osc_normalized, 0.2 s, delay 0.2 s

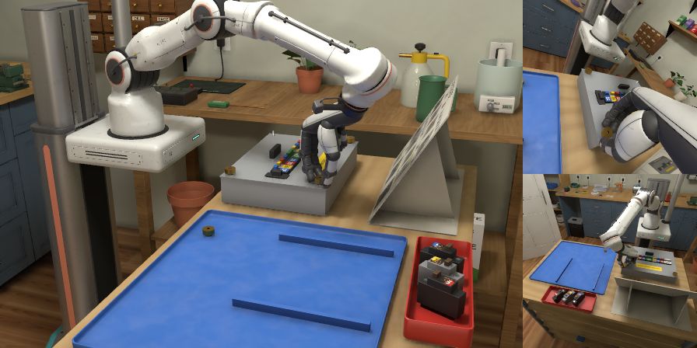R 631 -157 95, -1 0 -100, -74 67 1, 20, tips 21 44 176, 33 87 178, 8 85 178, -15 61 80, -31 60 72. Base. Camera 949 -1407 599, -32 87 -36, 94 34 -2

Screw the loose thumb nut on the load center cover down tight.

[-0.001, -0.003, 0.000, -0.003, -0.003, 0.631, 0.61, 0.000, 0.000, 0.000, -0.003, 0.009, 0.000, 0.000, 0.008, -0.003, 0.000, 0.000, 0.000, 0.000, 0.000, 0.000, 0.000, 0.000, 0.000]
